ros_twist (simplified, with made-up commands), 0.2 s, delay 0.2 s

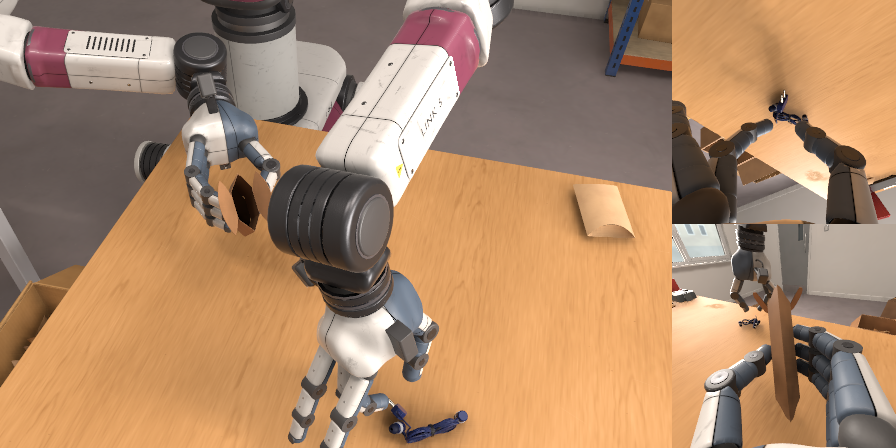R 608 208 117, 82 54 -18, 55 -84 0, 20, tips 0 -20 145, 23 18 147, 0 18 147, -23 18 147. L 767 428 81, -2 26 -96, -81 56 17, 25, tips 0 22 145, 23 -102 129, 0 -20 146, -23 -102 129. Camera 1081 456 643, -66 -18 -73, -27 96 0

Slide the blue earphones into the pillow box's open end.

right_twist: {linear: {x: 0.000, y: 0.000, z: 0.000}, angular: {x: 0.00, y: 0.00, z: 0.00}}
right_gripper: {position: 0.006}
right_thumb: {thumb_x: 0.000, thumb_y: 0.000, thumb_z: 0.000}
right_index: {index_x: 0.000, index_y: 0.000, index_z: 0.000}
right_middle: {middle_x: 0.000, middle_y: 0.000, middle_z: 0.000}
right_ring: {ring_x: 0.000, ring_y: 0.000, ring_z: 0.000}
left_twist: {linear: {x: 0.001, y: 0.000, z: -0.038}, angular: {x: 0.00, y: 0.00, z: 0.00}}
left_gripper: {position: 0.025}
left_thumb: {thumb_x: 0.000, thumb_y: 0.000, thumb_z: 0.000}
left_index: {index_x: 0.000, index_y: 0.000, index_z: 0.000}
left_middle: {middle_x: 0.000, middle_y: 0.000, middle_z: 0.000}
left_ring: {ring_x: 0.000, ring_y: 0.000, ring_z: 0.000}
